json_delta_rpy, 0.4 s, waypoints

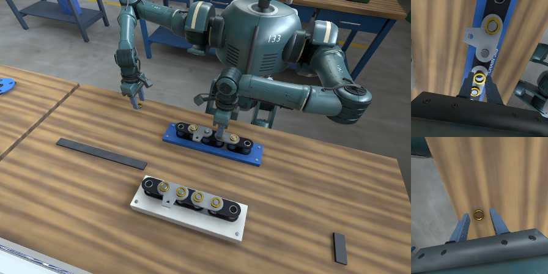R 259 -421 31, 0 1 -100, 100 0 0, 45. L 355 -35 99, 0 -1 -100, -100 -2 0, 26. Base. Camera 843 30 673, -60 -15 -78, -29 96 4

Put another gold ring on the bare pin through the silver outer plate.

{"right": {"position": {"x": -3.1, "y": -8.4, "z": -11.9}, "rotation": {"roll": -0.4, "pitch": 0.3, "yaw": -0.5}}, "left": {"position": {"x": 0.9, "y": -1.5, "z": -6.3}, "rotation": {"roll": 0.7, "pitch": 0.0, "yaw": 0.0}, "grip": 0.16}, "base": {"forward": 0.0, "left": -0.1, "turn_left": 0.0}}
